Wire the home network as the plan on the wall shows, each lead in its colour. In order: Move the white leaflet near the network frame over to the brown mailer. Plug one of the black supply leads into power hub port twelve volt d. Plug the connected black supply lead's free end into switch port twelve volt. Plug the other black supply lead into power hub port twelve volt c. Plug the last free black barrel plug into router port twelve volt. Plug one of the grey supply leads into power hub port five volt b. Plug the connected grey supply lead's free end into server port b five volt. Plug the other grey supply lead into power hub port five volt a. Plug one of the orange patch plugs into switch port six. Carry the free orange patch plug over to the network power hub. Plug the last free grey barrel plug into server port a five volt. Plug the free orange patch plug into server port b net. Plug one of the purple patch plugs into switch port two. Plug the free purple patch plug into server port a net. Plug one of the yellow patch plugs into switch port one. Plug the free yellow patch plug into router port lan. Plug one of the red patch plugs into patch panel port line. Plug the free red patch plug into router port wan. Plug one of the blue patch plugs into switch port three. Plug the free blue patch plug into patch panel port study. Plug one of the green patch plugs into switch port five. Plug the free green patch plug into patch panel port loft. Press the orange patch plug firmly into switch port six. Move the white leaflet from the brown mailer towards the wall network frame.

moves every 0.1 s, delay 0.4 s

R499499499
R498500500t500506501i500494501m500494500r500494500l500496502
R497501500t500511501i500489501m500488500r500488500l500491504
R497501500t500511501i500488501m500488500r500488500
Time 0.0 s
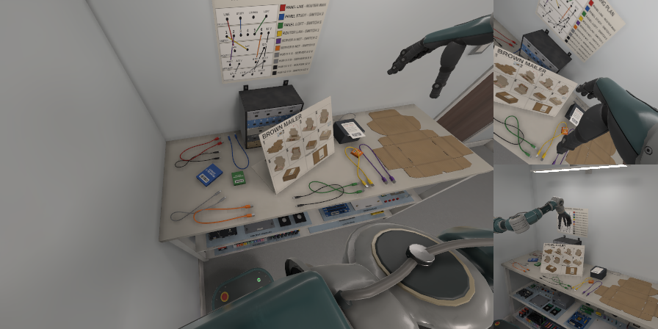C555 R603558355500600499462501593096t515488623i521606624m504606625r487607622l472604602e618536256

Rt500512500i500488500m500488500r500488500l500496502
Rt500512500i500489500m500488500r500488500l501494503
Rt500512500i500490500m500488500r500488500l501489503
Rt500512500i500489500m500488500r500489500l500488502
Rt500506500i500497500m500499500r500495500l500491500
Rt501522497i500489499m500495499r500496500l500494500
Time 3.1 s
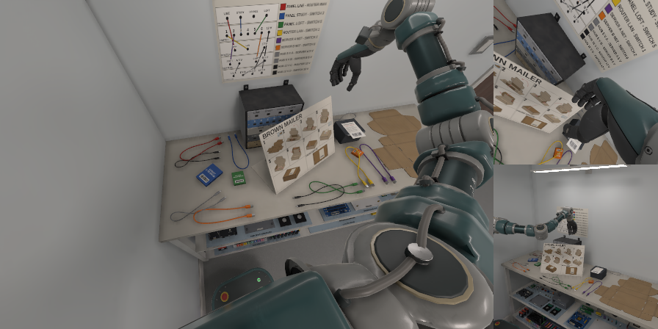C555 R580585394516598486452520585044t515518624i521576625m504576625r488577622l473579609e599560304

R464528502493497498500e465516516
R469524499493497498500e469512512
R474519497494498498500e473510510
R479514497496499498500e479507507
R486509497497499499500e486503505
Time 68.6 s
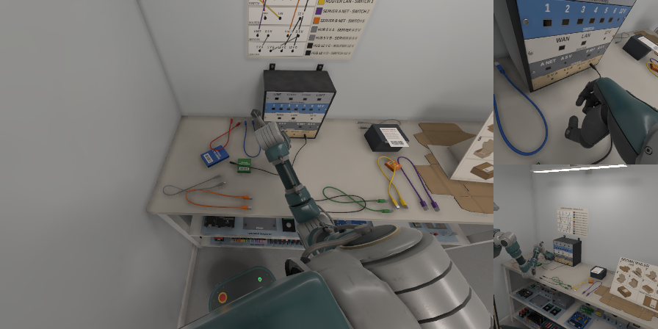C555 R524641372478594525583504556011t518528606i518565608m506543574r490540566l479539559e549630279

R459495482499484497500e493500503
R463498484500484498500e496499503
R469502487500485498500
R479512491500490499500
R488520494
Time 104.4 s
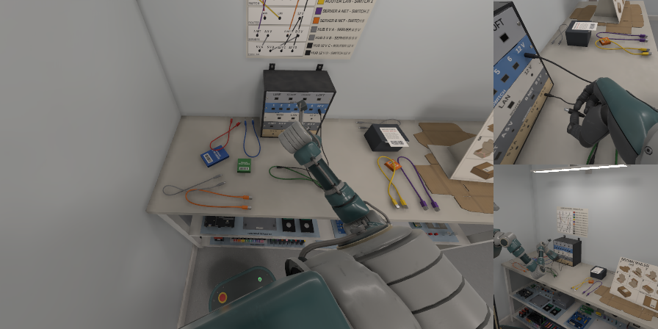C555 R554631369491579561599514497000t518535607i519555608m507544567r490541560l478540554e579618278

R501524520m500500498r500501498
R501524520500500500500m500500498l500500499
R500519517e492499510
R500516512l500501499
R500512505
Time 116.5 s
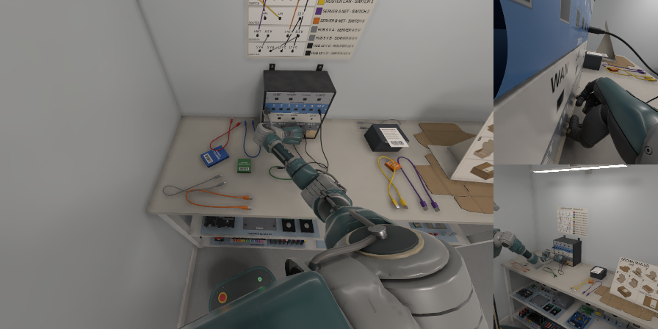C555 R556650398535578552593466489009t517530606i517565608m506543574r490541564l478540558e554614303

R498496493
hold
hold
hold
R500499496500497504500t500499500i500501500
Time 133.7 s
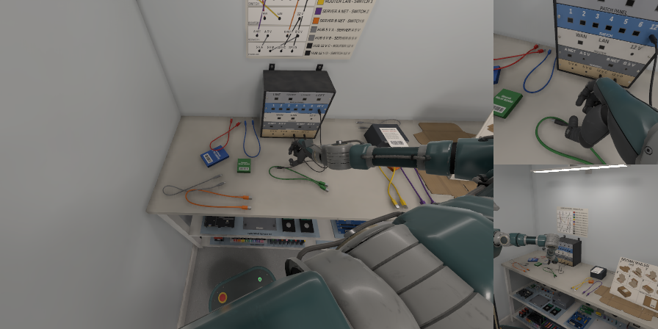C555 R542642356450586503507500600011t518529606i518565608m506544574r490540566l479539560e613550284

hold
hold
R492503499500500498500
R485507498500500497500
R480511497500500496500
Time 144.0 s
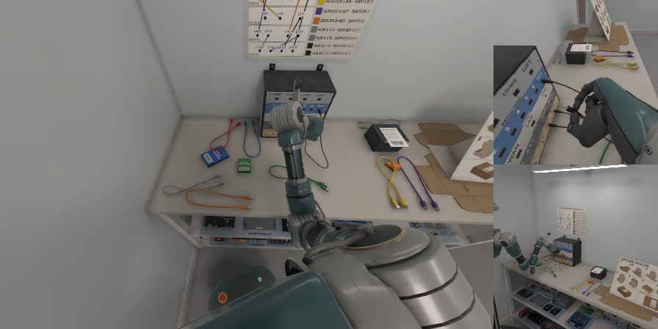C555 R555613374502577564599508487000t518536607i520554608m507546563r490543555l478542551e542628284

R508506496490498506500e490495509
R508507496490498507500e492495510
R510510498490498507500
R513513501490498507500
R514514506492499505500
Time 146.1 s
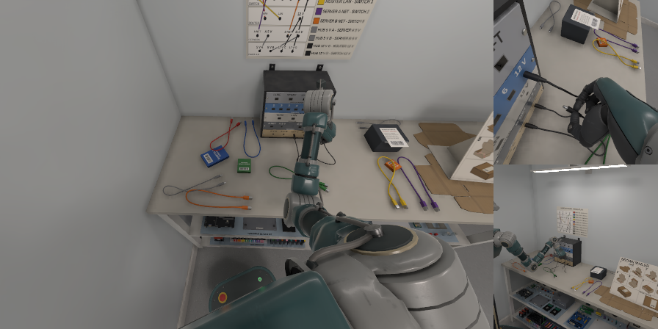C555 R568627376480593532596525487000t518536607i519555608m507546563r490543555l478542551e539622295

hold
R498499498
R492500496
R484502494
R475505499502501498500
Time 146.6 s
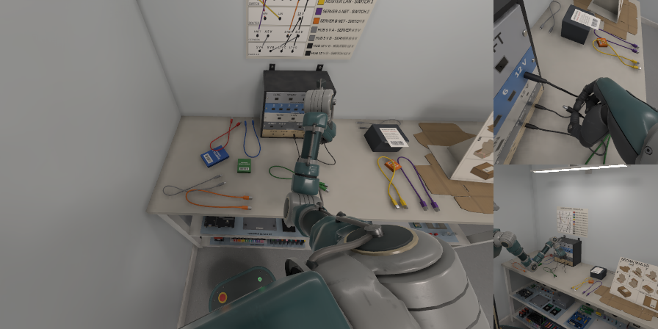C555 R568627376480593532596525487000t518536607i519555608m507546563r490543555l478542551e539622295

R468509505504502497500
R465516506506501494500
R466524501508499491500
R468529491508497489500
R470531482508496488500e497519458
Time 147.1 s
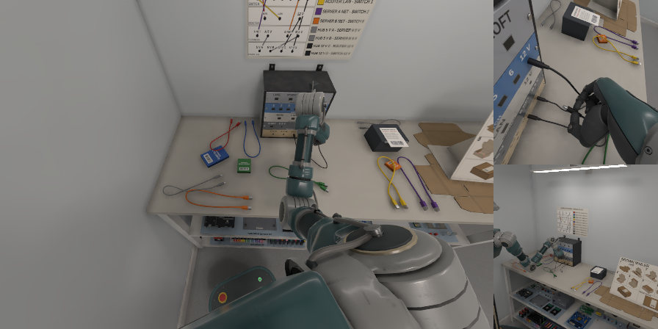C555 R560629376482592534596524487000t518536607i519555608m507546563r490543555l478542551e536624293

R473531479508495488500e512517458
R476530482507494488500e524513466
R483526492505496493500e525505484
R490522502e520500500
R496517509500500500500t501512494e517497511
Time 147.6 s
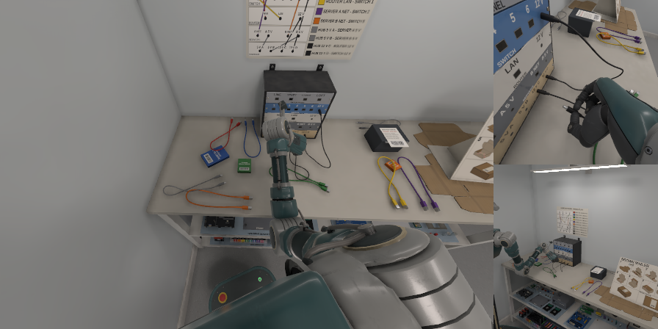C555 R545642373496589545599508492000t518536607i519554608m507546563r490543555l478542551e529630279

R499514511t501511494e516496514
R501510510e513495513
R500507508e509496509
R499504504e505498505
R500503500t501508496i501492496
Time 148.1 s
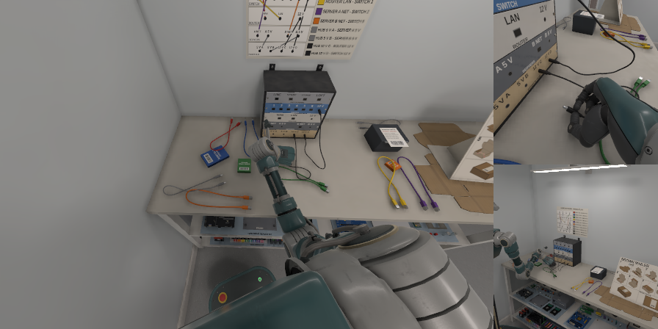C555 R539654373502587550600500497000t517536607i519555608m507546563r490543555l478542551e539633272

Rt500503499i500497499
Rt500499500i500501500
Rt500498500
Rt500498500i500502500
Rt500497500i500503500
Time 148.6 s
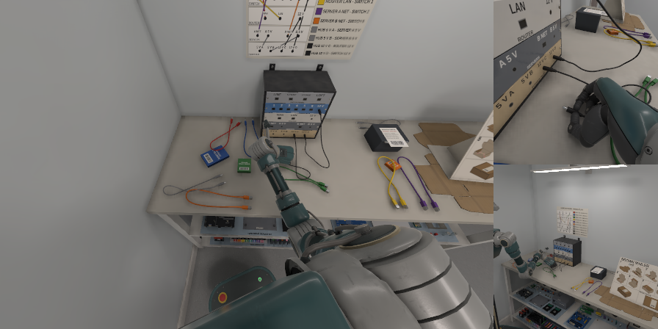C555 R539657376502587550600500497000t517536607i519554608m507546563r490543555l478542551e543631277

Rt500494500i500508500m500499502r500499501l500499501
Ri499506499m500498506r500497503
Rt500496500m500498507r500499505l501498505
Rm500499507r500499504l501499504
Rm500500505r500499507l501499506
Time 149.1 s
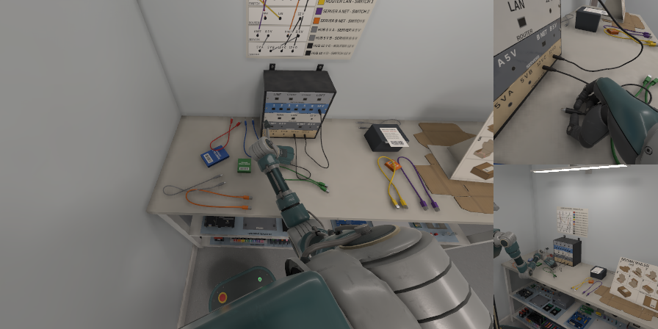C555 R539657376501587550600500497004t518533606i519558608m507546563r490543555l478542551e543631276

Rm500500504r500499505
Rr500500504l500499503
Rr500500502
Rt500501500r500500502l500500501
hold
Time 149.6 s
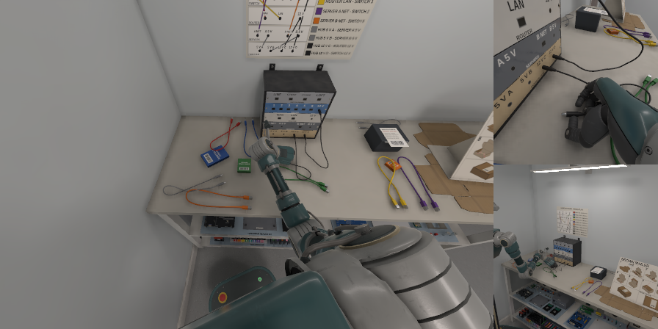C555 R539657376501587550600500497010t518528606i518563608m507543572r490540563l479540557e543631276

R499499499500496500500r499501501
R499499500499490500500t500501500
R499499500498485500500t500502500
R499499500498484499500
R498500499499486499500r500500499
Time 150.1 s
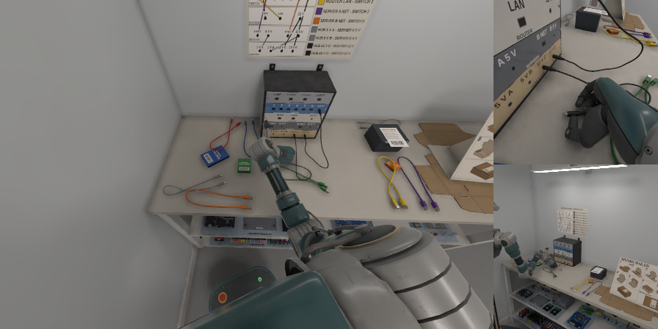C555 R539657376501587550600500497010t518529606i518563608m507543574r490540566l478539560e543631276

R498502500499489500500
hold
R499502499499497500500t499500501
R499502499500499500500
hold
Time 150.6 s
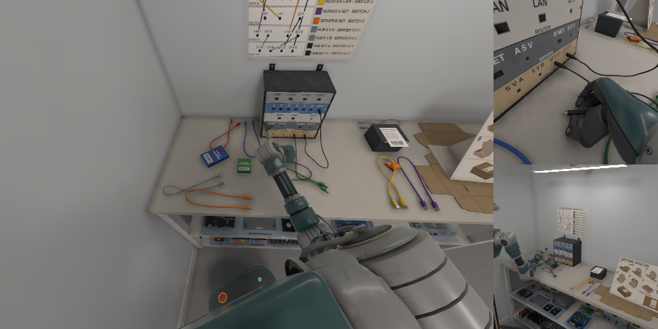C555 R538658376491588546598500521007t518531606i518563608m507543574r490540566l478539560e549632273

Ri499500501
Rt498499501
R500501499
Rt499500501i500499501
R500500499t499504500i500495500
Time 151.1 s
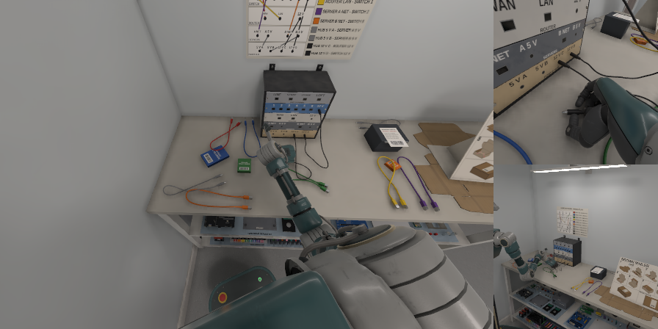C555 R538658376488588545597500525006t518532606i518563607m507543574r490540566l478539560e552631273

Ri501495500
Rt500504500i501495500
Ri501495500
Rt500498500i500499500
Rt500501499i500497498m500500499r500500499l501500499
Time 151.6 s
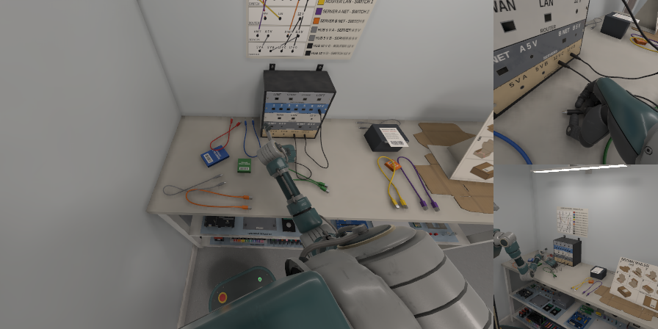C555 R538657376488588545597500525003t518533606i518560608m507543574r490540566l478539560e552631273

Rt500503498i500496497m500500497r500500497l501500497
Rt500504498i501495498
R499496498t500504498m500500497r500500497l501500497
R499491499t500503499i501497499m500500497r500500497
R500484500t500502499i500498499m500500497l500500498
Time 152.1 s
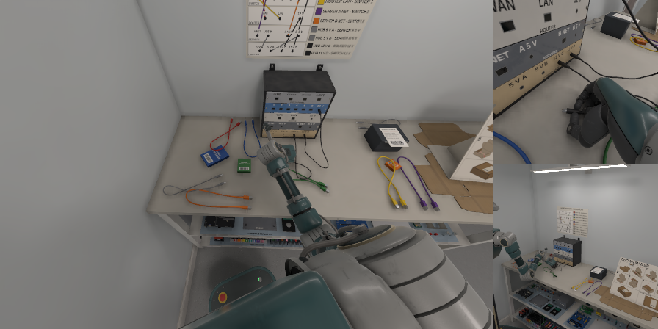C555 R538658376488588545597500525000t518534606i519556608m507543573r490540566l479539559e551631273

R502479501m500500497r500501498l500501498e504496508
R506477505501501500500m500501498e505495511
R511478510502503500500m500501500l500501500e504495512
R513481512503504500500
R512484510503503501500
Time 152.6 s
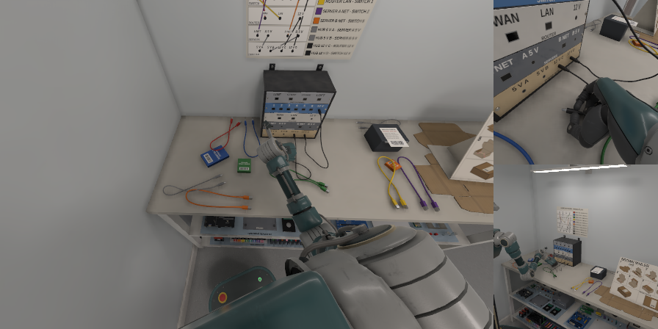C555 R538654376488589545597500525000t518535606i519555608m507543568r490540561l479540555e551631273

R507490505
R503495501501501500500
hold
hold
R511486505502503500500
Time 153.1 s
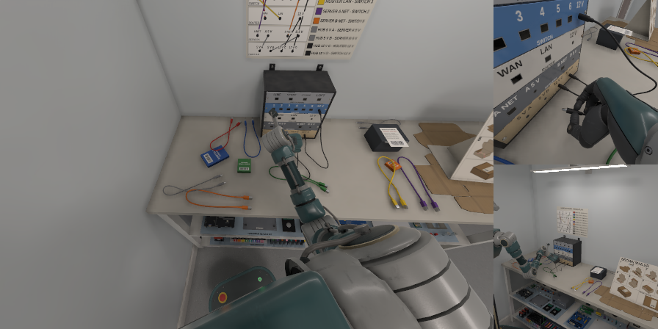C555 R543644381490587549598500521000t518535606i519555608m507544568r490541560l478541554e553629278

R524473509503506501500t500504498i501496498
R531466502499509506500t500508496i501493496m500500499r500501499
R528469491494511510500t501509496i502492496m500500498r500501498l500500498e505491516
R521474485493510510500t501510496m500500497r500501497l500501498
R515481484494508508500t501510495i502490494m500500497l500501498
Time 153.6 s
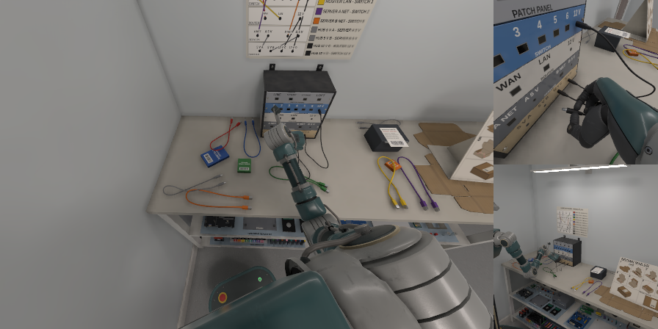C555 R547640383491586551598500517000t518535606i519555608m507544568r490541560l478541554e553629280

R512486484494506507500t500509496i500490494r500501498l500501498
R513486484494506507500m500501498
R517485486493508507500e495495512
R519488487491509507500t501510495e461497519
R516497494491507505500e451497520
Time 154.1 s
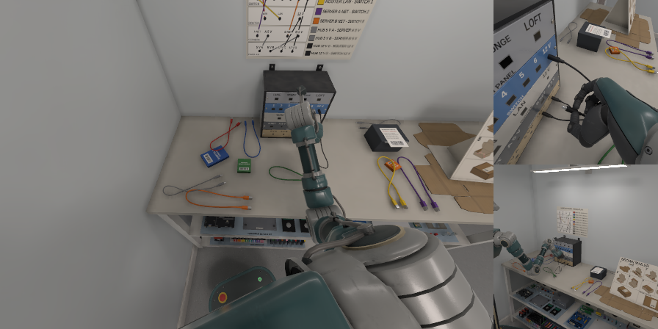C555 R558628378486588545599515501000t518536606i521555608m507544564r490542557l478542552e555625286

R510506501492504503500t501512493i502488493e464494517
R509507506495502500500t502514492i503487492e485493512
R507506506497501499500t501510495i501490494r500501499e492495509
hold
hold
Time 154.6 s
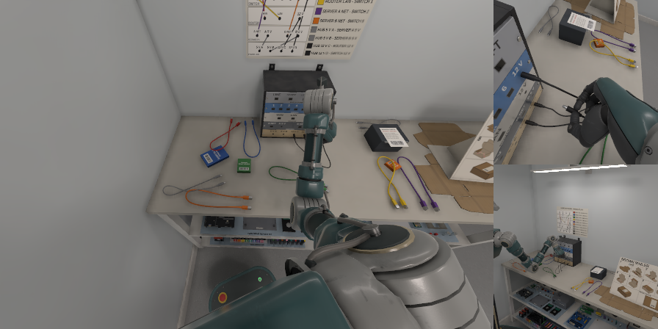C555 R566624373481592535596525486000t518536606i519555608m507545563r490543556l478542551e544623293

R499499499500500500500
hold
hold
hold
hold
